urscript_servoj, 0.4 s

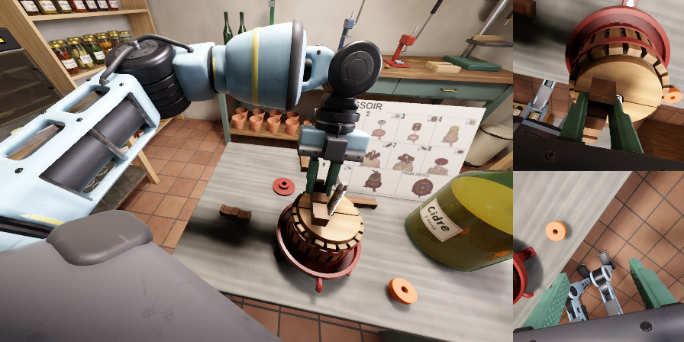R joints 139 66 -82 131 -71 102 88, 378 -277 226, 0 0 -100, -35 -94 0, 71. L joints 137 20 -94 88 123 -92 -92, 472 43 207, -32 -12 -94, 34 -94 0, 25. Torso joints 309. Base. Head 30 45. Camera 214 41 482, 61 35 -71, 50 -87 0
servoj([2.4197, 1.1455, -1.4370, 2.2785, -1.2347, 1.7766, 1.5332]) # right
rq_move(91) # right
servoj([2.3954, 0.3526, -1.6388, 1.5310, 2.1470, -1.6113, -1.6087]) # left
rq_move(198) # left
set_torso([0.309])
set_base([0.000, 0.000, 0.0000])
set_head([0.5254, 0.7860])

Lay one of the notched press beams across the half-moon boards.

servoj([2.4192, 1.1462, -1.4370, 2.2783, -1.2350, 1.7764, 1.5324]) # right
servoj([2.3747, 0.3443, -1.6437, 1.5271, 2.1277, -1.5972, -1.6096]) # left
rq_move(255) # left
set_base([0.000, 0.000, 0.0001])
